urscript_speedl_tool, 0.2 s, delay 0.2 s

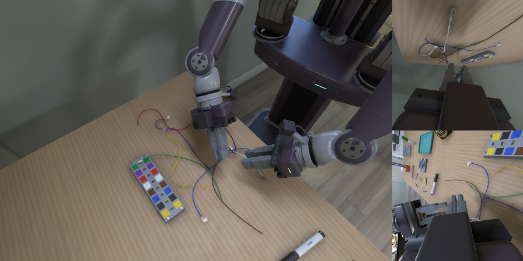R 55 507 261, 23 68 -70, -78 56 29, 4. L 126 521 252, -74 64 20, -40 -18 -90, 19. Camera 1423, -1 84 55, 100 1 0

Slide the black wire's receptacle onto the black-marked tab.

speedl(in_tool([0.120, 0.080, 0.067, -0.76, 0.11, 0.17]), a=5) # right
rq_move(255) # right
speedl(in_tool([0.077, -0.050, -0.049, 0.34, 0.58, 1.47]), a=5) # left
rq_move(204) # left
